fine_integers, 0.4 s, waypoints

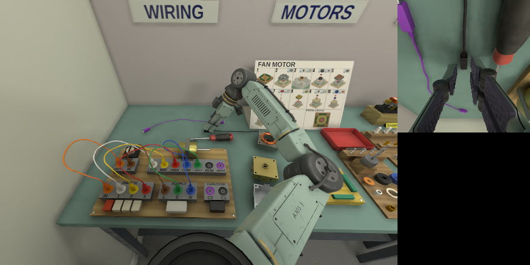R 779 -35 38, 0 46 -89, -100 -1 0, 19. Base. Camera 238 2 504, 73 2 -69, 2 -100 0
77910,-3459,3803,-19646,19499,4699,1921,0,0,0

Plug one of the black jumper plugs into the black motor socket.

77884,-3409,2424,-19630,19506,4696,1921,6,11,3
